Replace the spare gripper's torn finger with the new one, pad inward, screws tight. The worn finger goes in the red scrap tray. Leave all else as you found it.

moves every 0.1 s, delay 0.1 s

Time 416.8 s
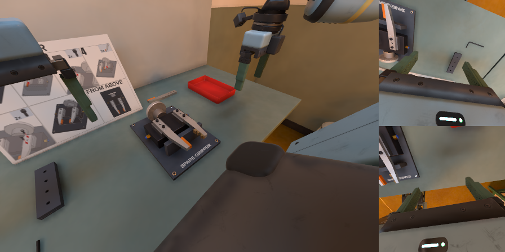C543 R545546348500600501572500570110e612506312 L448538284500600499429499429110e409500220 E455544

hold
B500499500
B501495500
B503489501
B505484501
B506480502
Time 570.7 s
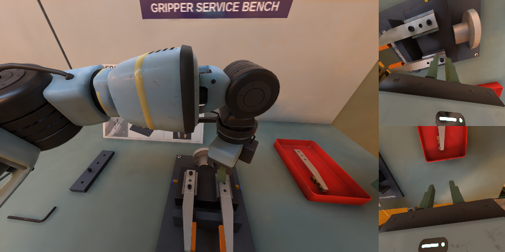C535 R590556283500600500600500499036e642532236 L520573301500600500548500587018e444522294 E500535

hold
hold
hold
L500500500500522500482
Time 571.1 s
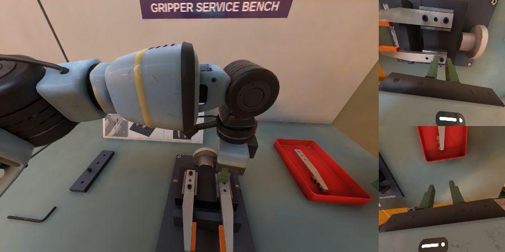C535 R590556283500600500600500499036e642532236 L520573301500600500523500597018e444520293 E500535

L500500500500544500500
L500500500500552500500e500510503
L500500500500553500500
L500500500501553500500e501507502
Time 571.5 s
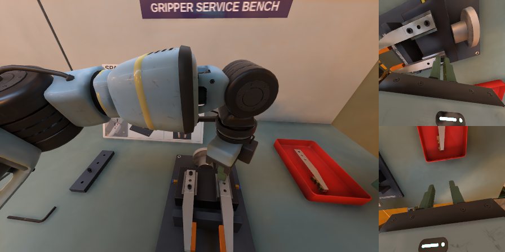C535 R590556283500600500600500499036e642532235 L520573301500600500568500573008e444523294 E500535

L500501499501553500500
L500501499500553500500e502508502
L500501500500550500500
L500501500500532500500
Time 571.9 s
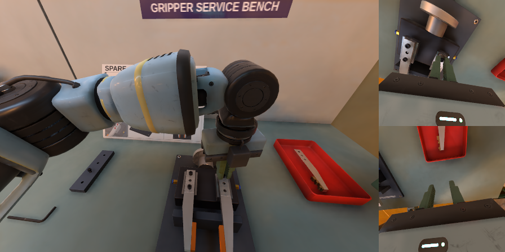C535 R590556283500600500600500499036e642532235 L520573301500600500600500502009e444527295 E500535

hold
hold
hold
L500501500500520500500e499500500
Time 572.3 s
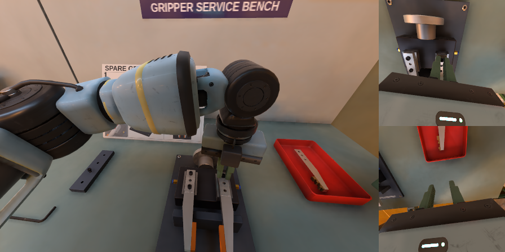C535 R590556283500600500600500499036e642532235 L520573301500600500597500474008e444528295 E500535

L500501500500537500500
L500501500500528500500
hold
hold
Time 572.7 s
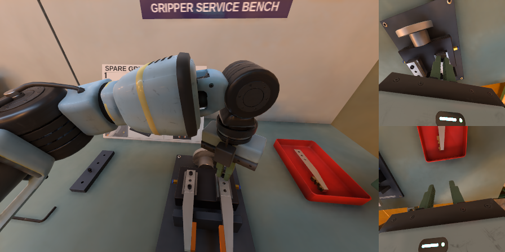C535 R590556283500600500600500499036e642532236 L520573301500600500582500442008e445529296 E500535

hold
L500500500500500500510
hold
hold
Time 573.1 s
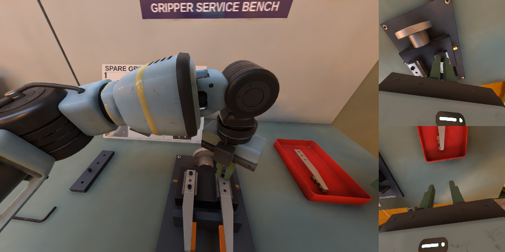C535 R590556283500600500600500499036e642532235 L520573301500600500581500441016e445529296 E500535

hold
L500492500
L499477500
L490469501500494500500
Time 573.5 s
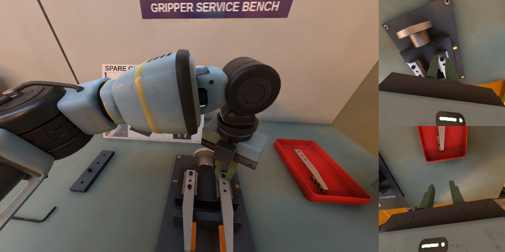C535 R590556283500600500600500499036e642532235 L520570301500600500581500441018e445529295 E500535

L474471504500485500500e478483497
L460480506500478500500e461487497
L452490507500473500500e455494497
L450498508500471500500e452498495
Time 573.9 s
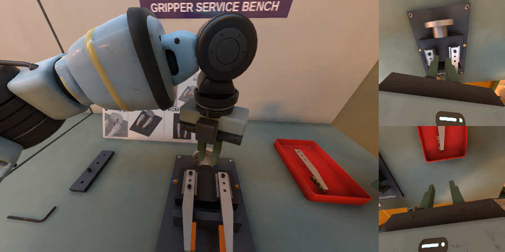C535 R590556283500600500600500499036e642532235 L508560303500600500593500463018e436522294 E500535

L449500508500471500500e451499492
L450500508499472500500e453502490
L450500507499472500500e455502487
L449500507499471501500e456501484
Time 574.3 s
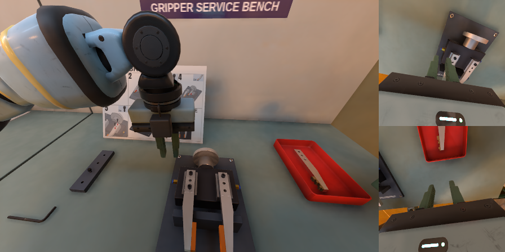C535 R590556283500600500600500499036e642532235 L486559306501600500600499506018e414522291 E500535

L449500508500471501500
L450500508500472500500
L450500508500472500500
L449500508500471500500e465504477
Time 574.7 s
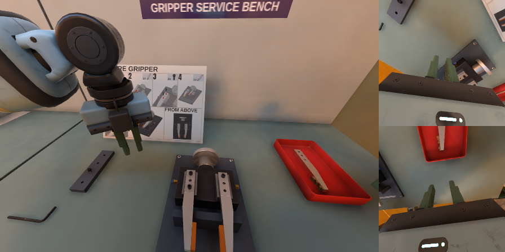C535 R590556283500600500600500499036e642532235 L463559309501600500588499548018e396524284 E500535

L449500508500471500500e467502475
L449500508500471500500e469503474
L450500508499471501500
L452505507499470501500
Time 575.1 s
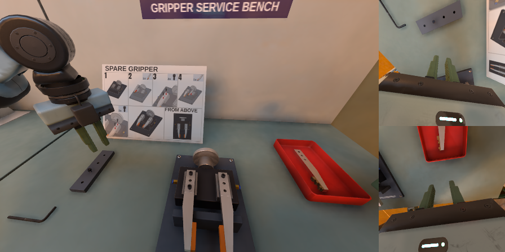C535 R590556283500600500600500499036e642532235 L441560313501600500558499581018e381525273 E500535

L455514507500466500500
L465527506500465500500
L481539503500468500500e487513487
L493541501500473500500
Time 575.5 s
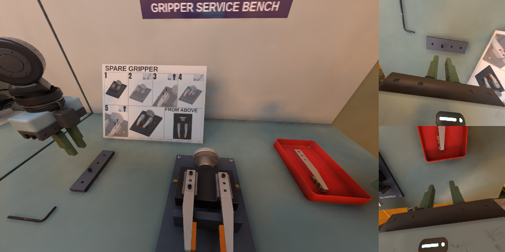C535 R590556283500600500600500499036e642532236 L424568316501600500512500599018e371531264 E500535

L498535500500479500500
L500523500500487500500
L501510500500494500500
hold
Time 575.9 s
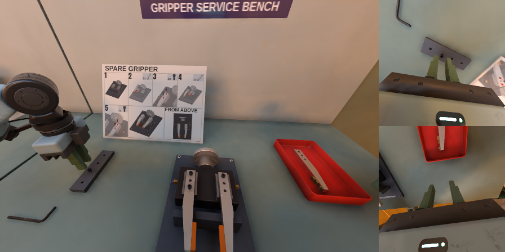C535 R590556283500600500600500499036e642532235 L423581316500600500484500599018e369536262 E500535

L500500500
hold
L500504500
L500510500
L500515500
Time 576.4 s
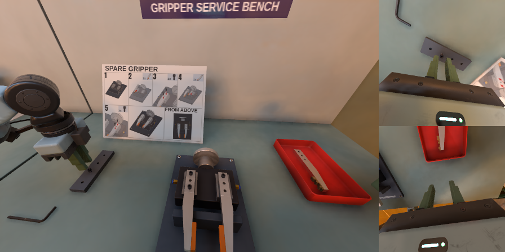C535 R590556283500600500600500499036e642532235 L423582316500600500484500599018e368536262 E500535

L500516500
L500512500
hold
hold
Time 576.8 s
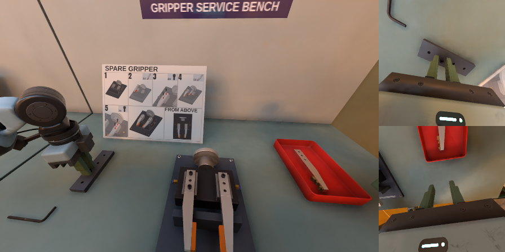C535 R590556283500600500600500499036e642532235 L423588316500600500484500599018e368539262 E500535

hold
L500500500500500500482
hold
hold
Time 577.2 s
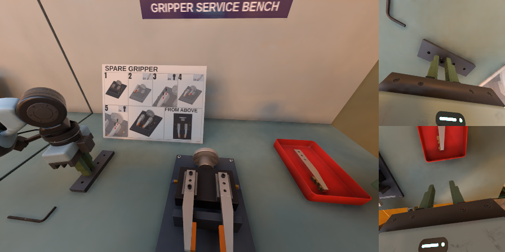C535 R590556283500600500600500499036e642532235 L423588316500600500484500599009e368539262 E500535

hold
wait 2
L500484500
L500468500
L500456499e504481501
